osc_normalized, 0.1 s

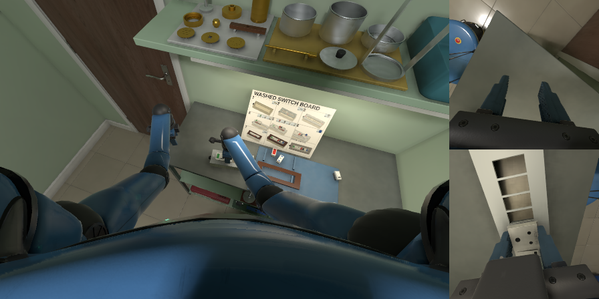R 498 -10 902, 0 0 -100, -99 16 0, 44. L 585 288 942, 0 0 -100, 99 15 0, 50. Base. Camera 94 1 1752, 47 1 -88, 2 -100 0

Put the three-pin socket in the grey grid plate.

[0.001, 0.000, -0.017, 0.000, 0.000, 0.000, 0.37, 0.000, 0.000, 0.000, 0.000, 0.000, 0.000, -0.07, 0.000, 0.000, 0.000]
